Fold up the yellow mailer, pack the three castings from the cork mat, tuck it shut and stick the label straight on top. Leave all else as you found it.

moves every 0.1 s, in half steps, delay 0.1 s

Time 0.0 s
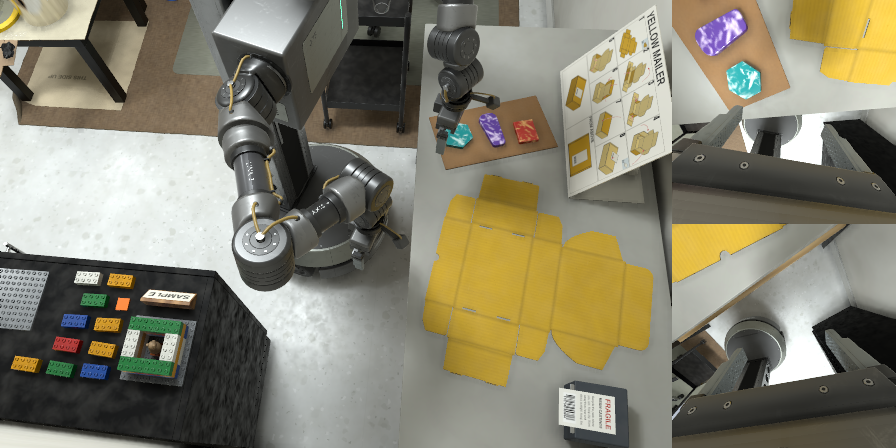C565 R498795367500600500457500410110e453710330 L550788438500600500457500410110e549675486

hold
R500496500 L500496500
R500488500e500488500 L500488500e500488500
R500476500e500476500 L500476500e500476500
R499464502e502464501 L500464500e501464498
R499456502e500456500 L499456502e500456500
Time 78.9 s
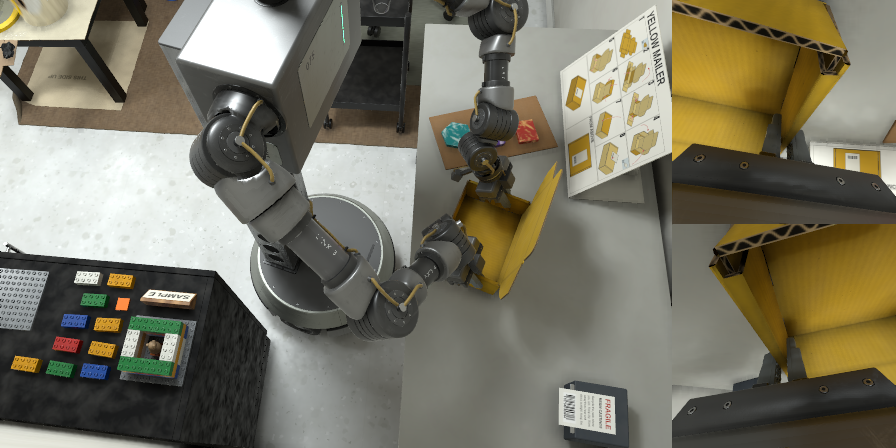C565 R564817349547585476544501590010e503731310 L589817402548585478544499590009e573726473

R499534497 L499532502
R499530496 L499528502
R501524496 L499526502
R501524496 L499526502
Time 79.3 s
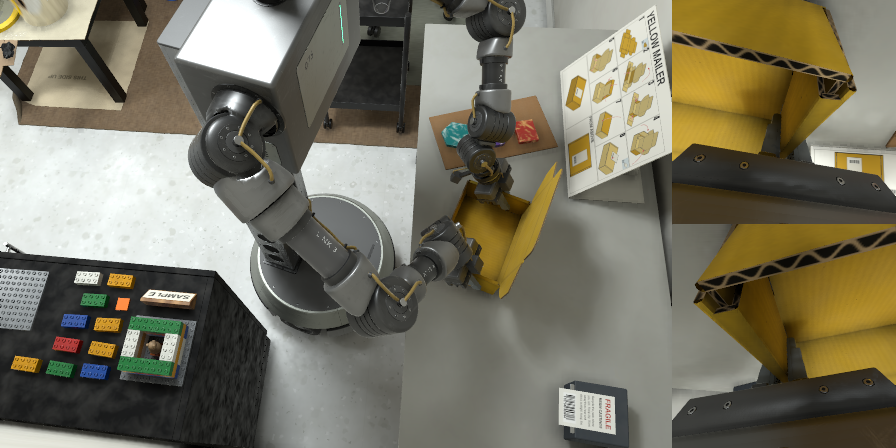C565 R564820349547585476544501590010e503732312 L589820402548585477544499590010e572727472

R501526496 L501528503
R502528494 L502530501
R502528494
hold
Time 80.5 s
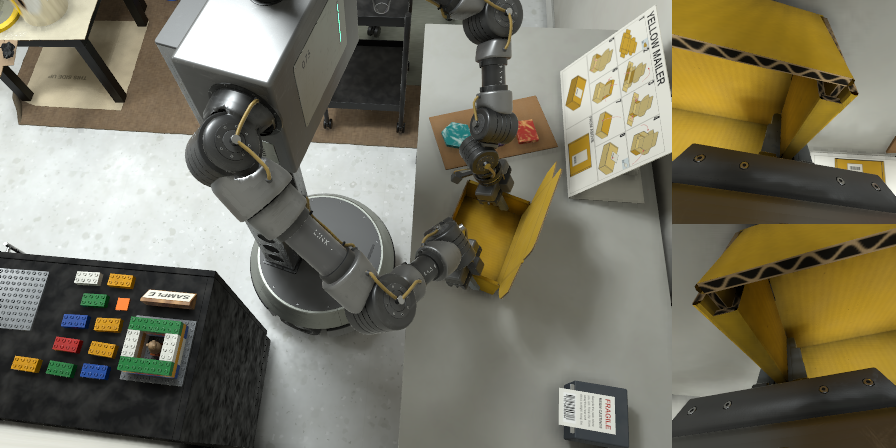C565 R563822349544587478544501590009e503733313 L588822402545587479544498590010e571728471

R506512495494502492490 L506514500497500491490
R506492495495502490514 L506494500495500490514e508490509
R506474495497502489500 L506474500494500492500
R503460497e501482484 L504460499492502491500
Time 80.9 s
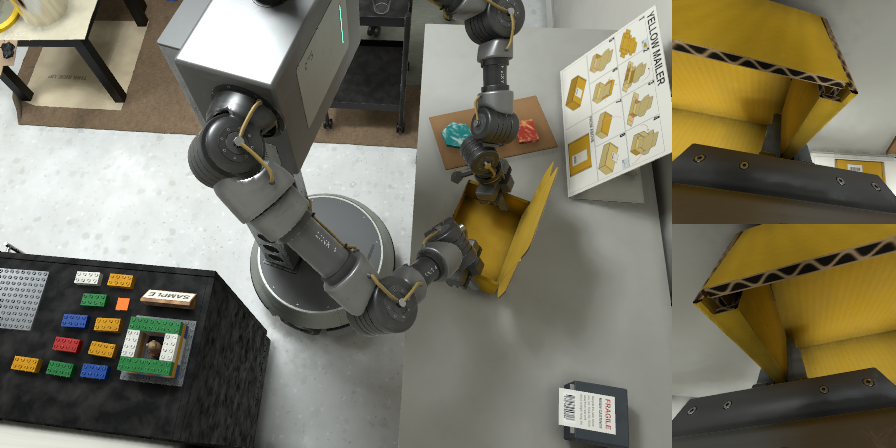C565 R564822349543587478544501590014e503733312 L588822402544587479544499590009e572727472

R499466502 L496468499
L496486501
hold
hold
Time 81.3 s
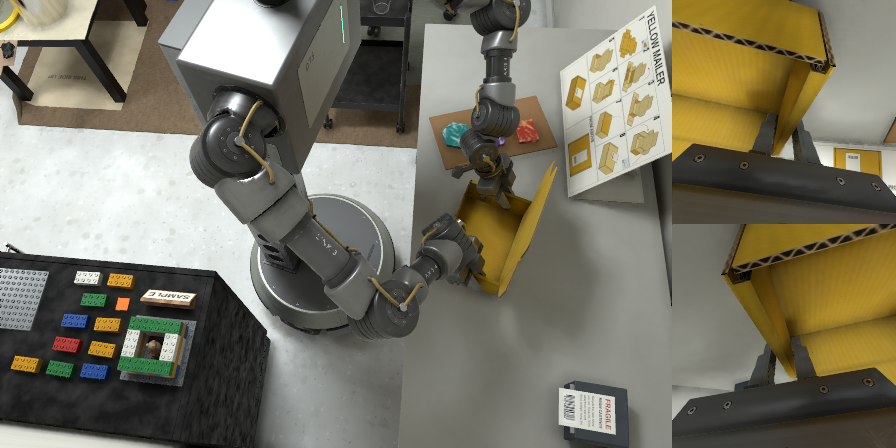C565 R564816349547585477544500590023e503731310 L589816402547585476545501589024e574724474

hold
hold
hold
hold
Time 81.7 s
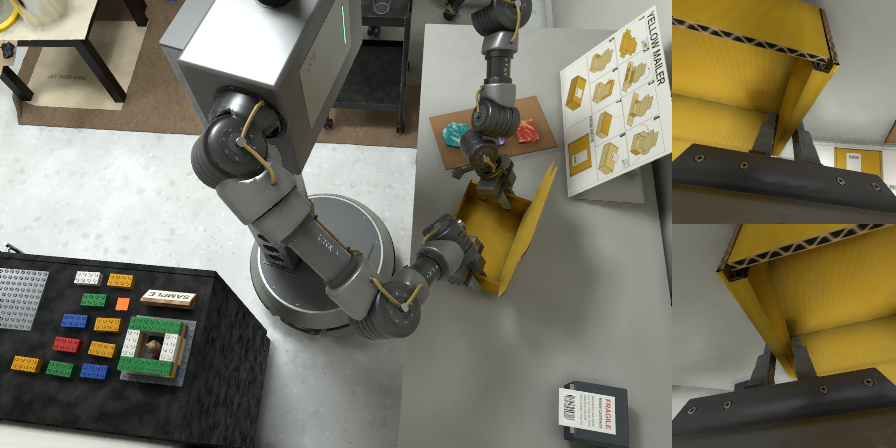C565 R564816349547585476545500590023e503731310 L589816402547585476545500589024e574724474

hold
R500474500500500500505 L501474498500500500505
R500446500500500500510 L500444500500500500510
R500426500 L500426500
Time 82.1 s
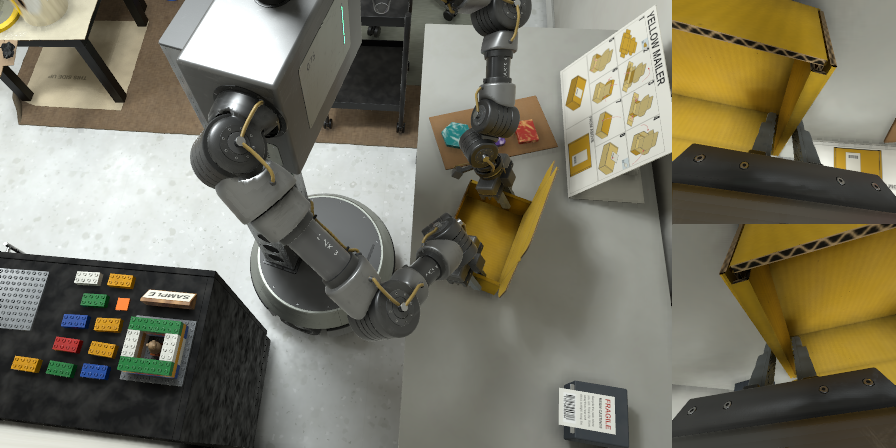C565 R564815349547585476544500590025e503731310 L589815402547585476545500589024e574724475

R498432499 L499432502
R500456500 L500456500
hold
hold
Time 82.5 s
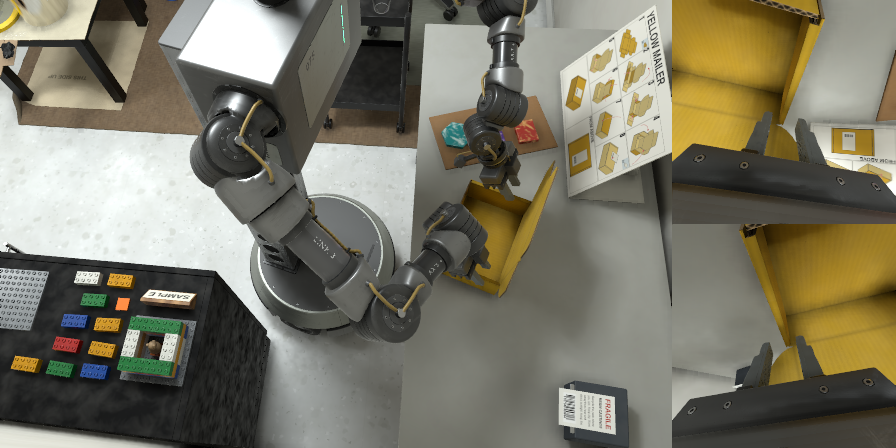C565 R564802349548585477544500590033e504729308 L589802402547585476545501589034e577719476

hold
R500500500
R483484488 L496500505500496500517
R451456468e489472463 L494500513501492503500
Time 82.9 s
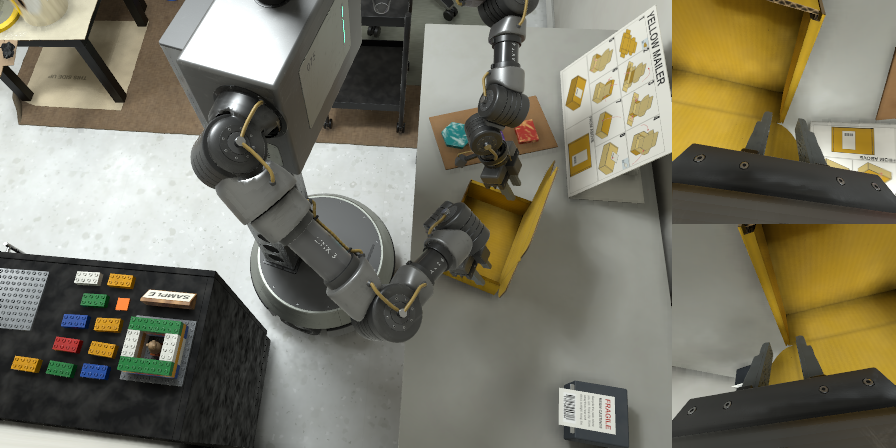C565 R564802349547585476545500590033e504729309 L589802402547585476545500589034e577719476

R446448460513508504503e493438443 L492498518503488505528
R466460468537520516500e495416437 L489498522502486507500
R493476483555530526500e486426439 L489498522502486507518
R505478491562534530500e473450447 L491500522503486505500
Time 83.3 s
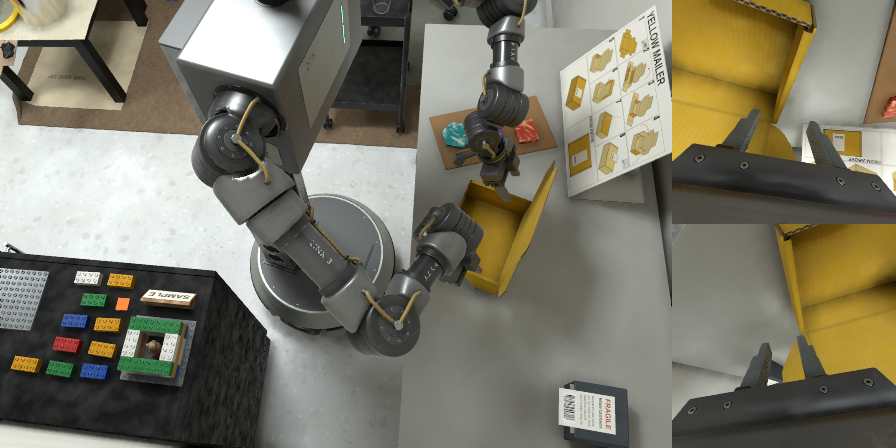C565 R556794343543589483550493586036e502719299 L587801405546586480538501592067e576720476

R508478494564534529500e466474460 L493500523503486505519
R508474494564536529500 L490500524503486505500
R509472492564536529504 L487498527502484507511e501498496
R509470492564534529500 L482498538503478511500e506486494
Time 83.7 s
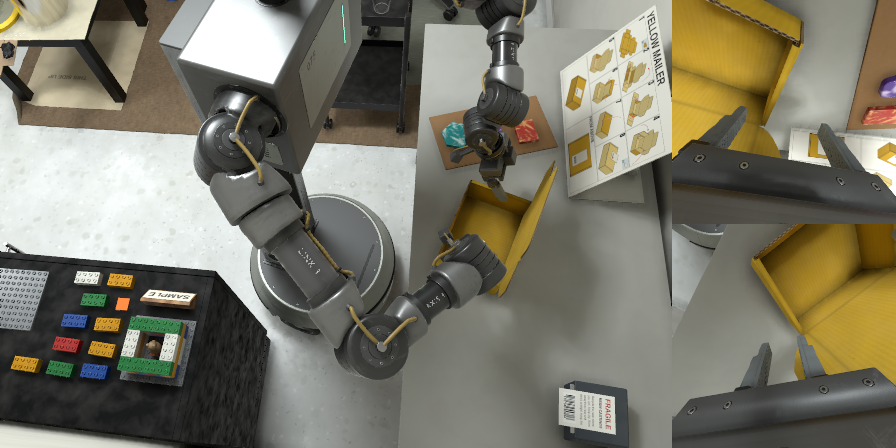C565 R557789341524596515572472564036e496712290 L586801410545588486529501596099e576721476

R511472493563534526500 L477500552504468514500e511476491
R512472495563534526500 L471502564503460518500e514468496
R513470493562534528503 L467502571502456520500e518460504
R511466493562534528500 L466502575502454521500e519458514
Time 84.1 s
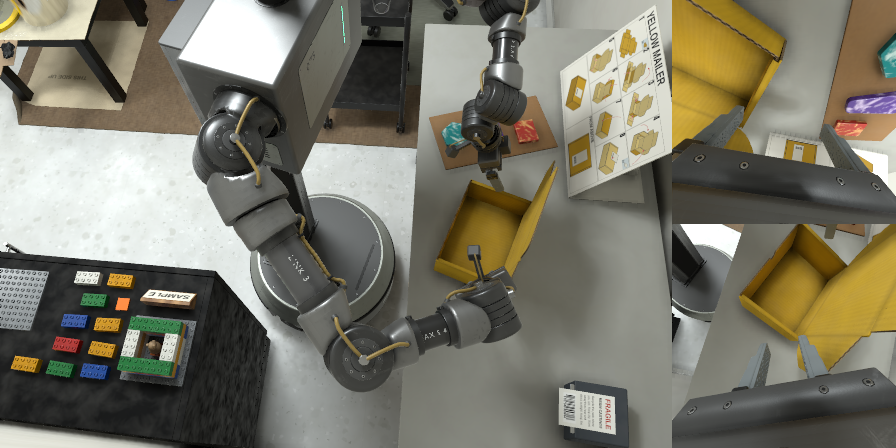C565 R559783339515585551589466530040e491712287 L581801419538592495509501600107e578717475

R513464492562534528500 L466510575500454521500e516462524
R514464490562534528500 L464524573497456522500e511472537
R516464490562534528503 L465530571495456522500e506484548
R518464489563536526500 L466528569493456521500
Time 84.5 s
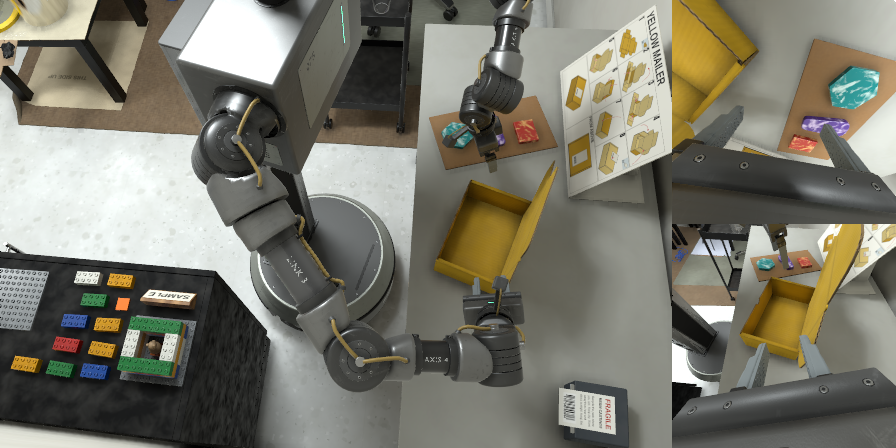C565 R562776337518555582598482491046e491717290 L574804436523597505475501597107e581709483

R519464487563536526500 L466518567492456518500
R517464485562534528500e492530512 L464512568490456518500
R518462483562534528504e486536512 L464508568490454518500
R521462481563534526500e476548516 L464508568488454517500
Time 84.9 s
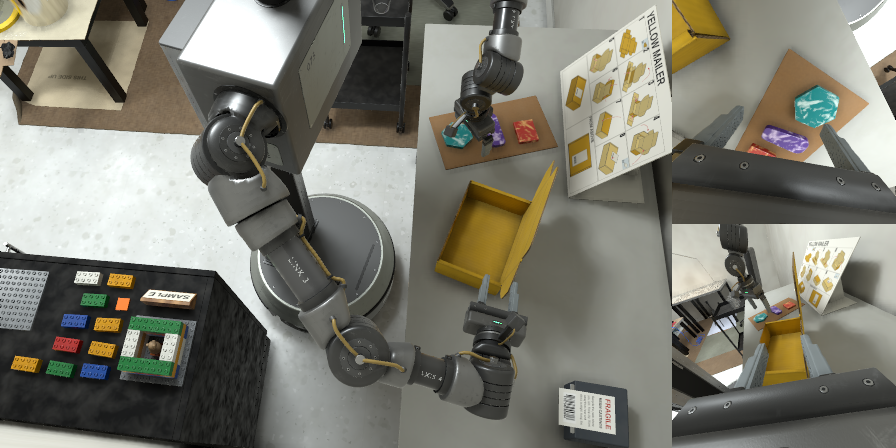C565 R566769334530526592594507467046e491721292 L568807448510599505450501586107e580710495

R516472484550528520500 L470506554489464513500
R507486490528514511500 L485504529
L496500507499494504500
hold
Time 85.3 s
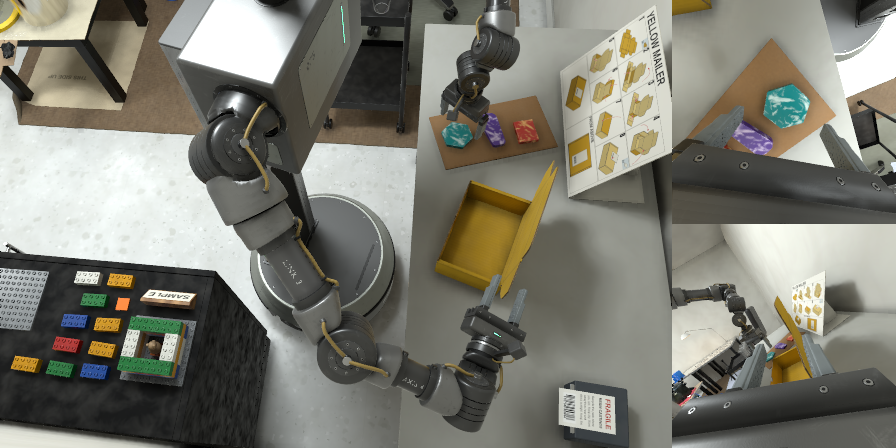C565 R569764331545500589585532457050e487729294 L562809459501600500430501571107e576711511

L503500499500500500500
hold
hold
hold
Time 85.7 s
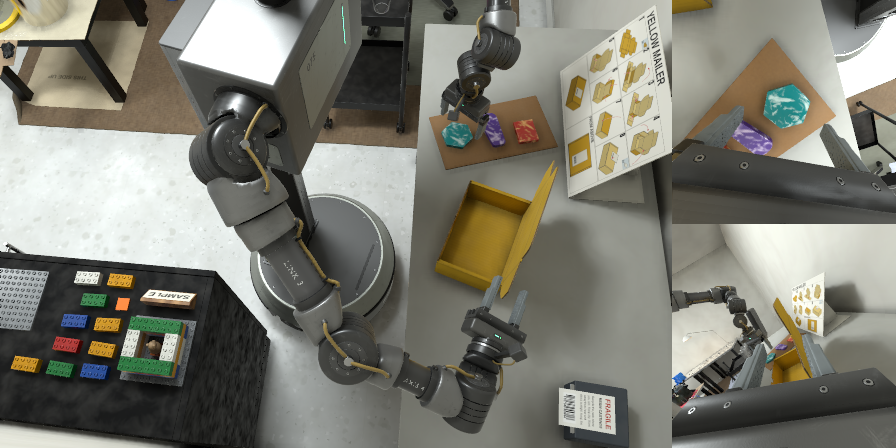C565 R569764331545500589585533458050e487729294 L563809458500600500430500571107e576711511

hold
L499528502
L499556504500500500496
L496568507
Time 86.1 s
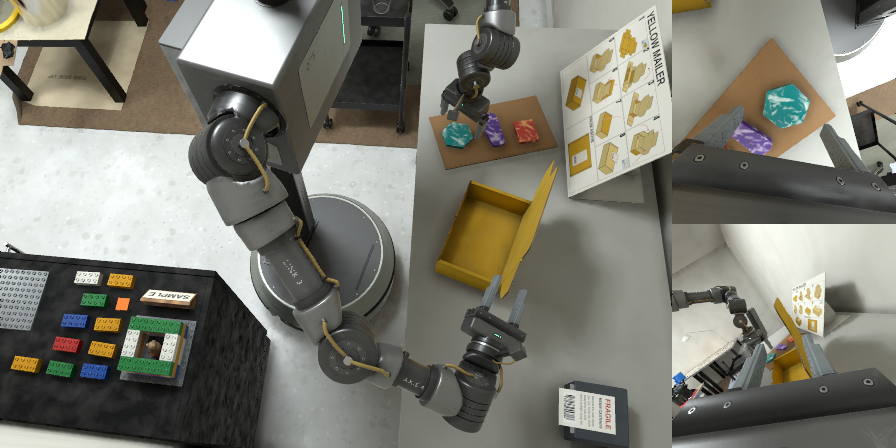C565 R569764331545500589585532458050e487729294 L563810458500600500430501571107e575712511

L498558506500500500490
L499544504
L499532502500500500480
L500518500
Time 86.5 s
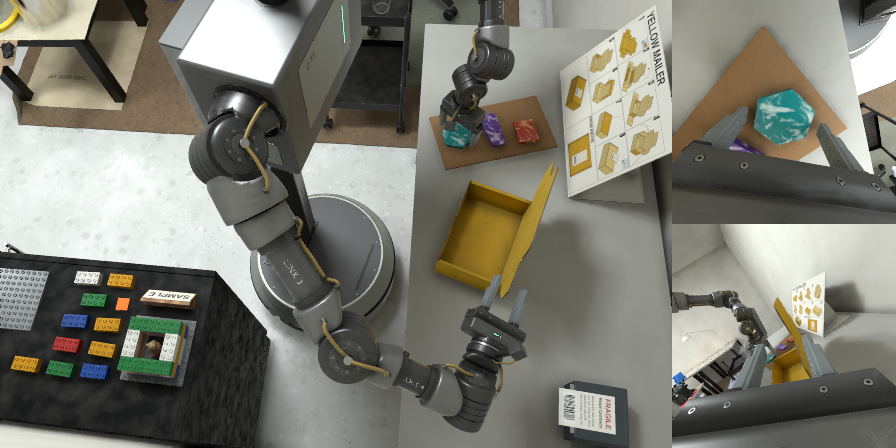C565 R569764331545500589585532458050e487729294 L562822459500600500430500571097e572719511

L500510500
L500504500500500500497
hold
L500502500500500500490
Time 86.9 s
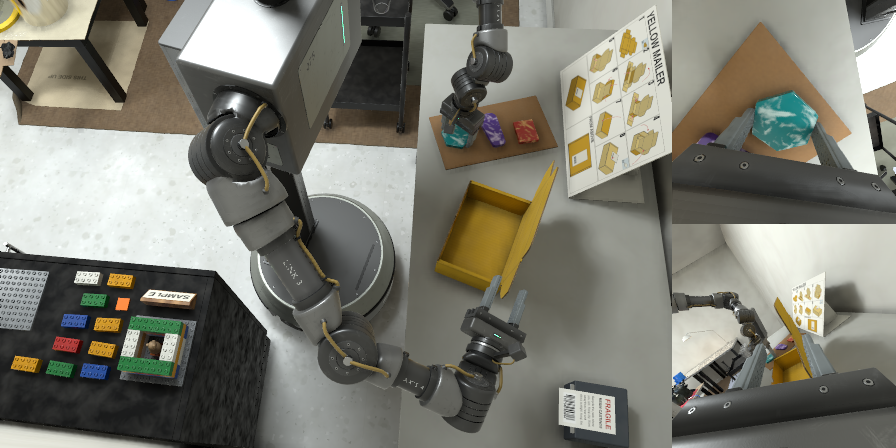C565 R569764331545500589585532458050e487729294 L562825459500600500430500571078e572720510

hold
hold
L500500500
L500490500
L500456500e513470506
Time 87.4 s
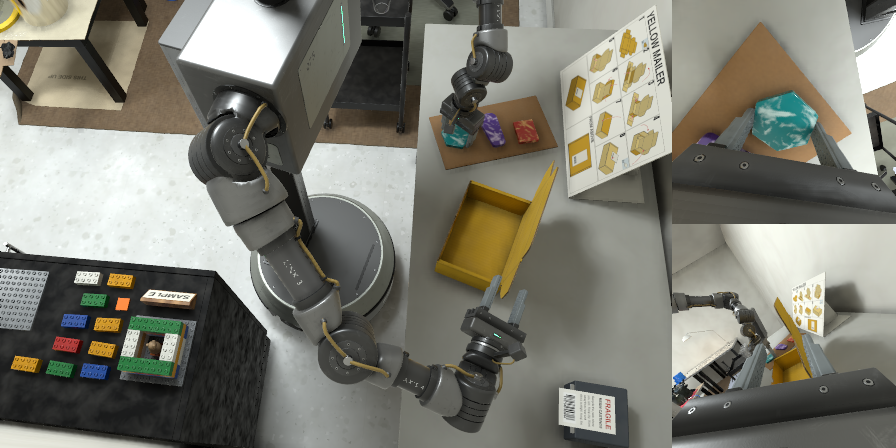C565 R569764331545500589585532458050e487729294 L562824459500600500430500571077e572720510

L500426500e520452509
L500438500
L497474501
L500496500500500500500
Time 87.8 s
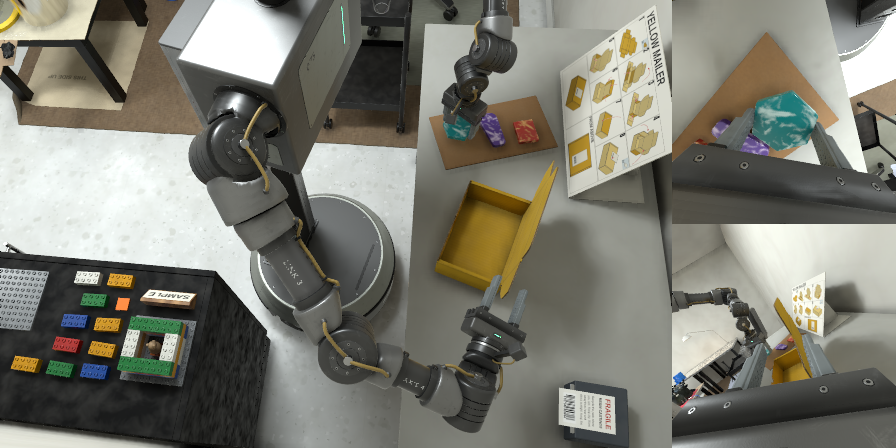C565 R569764331545500589585532458050e487729294 L562814460500600500430500571077e574714512

hold
hold
hold
L503488484
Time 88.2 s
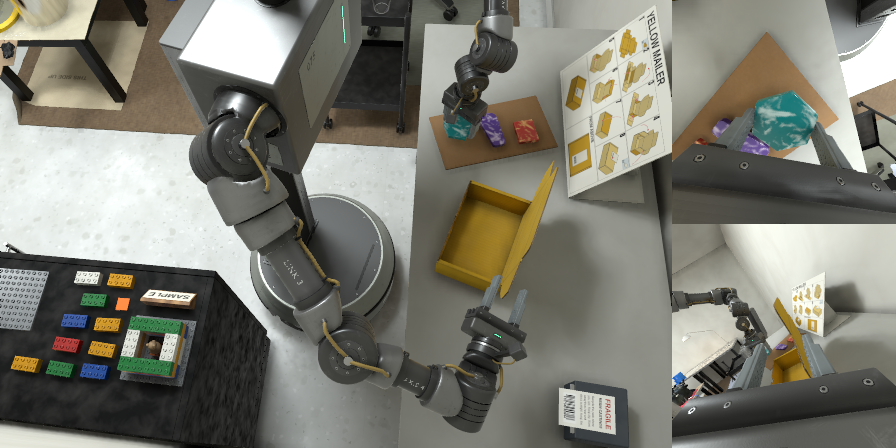C565 R569764331545500589585532458050e487729294 L562814460500600500430500571077e574714512

L506480468500502500500
L509474457500504500500
L510474455500504500500
R500500500 L514460435500506500500
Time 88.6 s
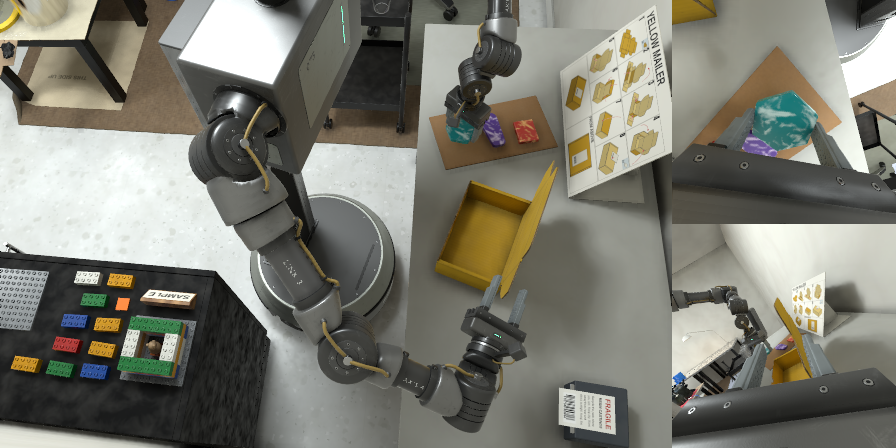C565 R569764331545500589585532458050e487729294 L563810453500600500431500572077e576712507

L521448412500508500500
L524454392500510500500
L527470383502510501500
L526484378500510500500
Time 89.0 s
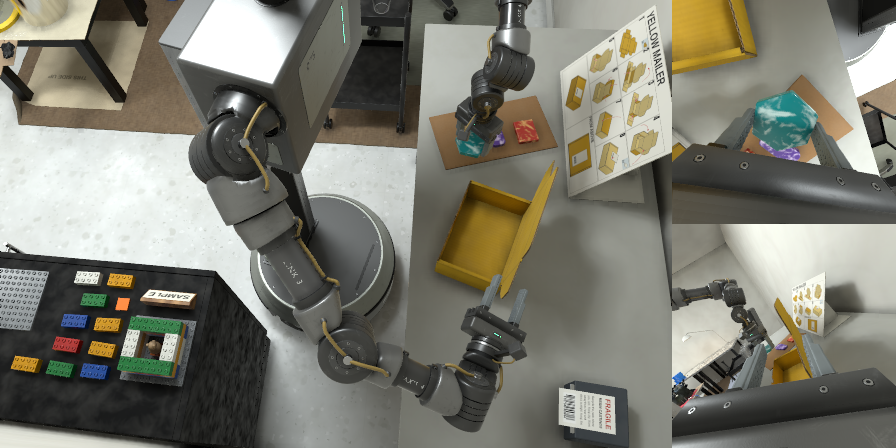C565 R569764331545500589585532458050e487729294 L567801435500600499435500576077e581708492

L528492377501510498500e500488380
L527498381501508498500e491490382
L526498384500508500500e483492388
L521498400498506499500e480496405
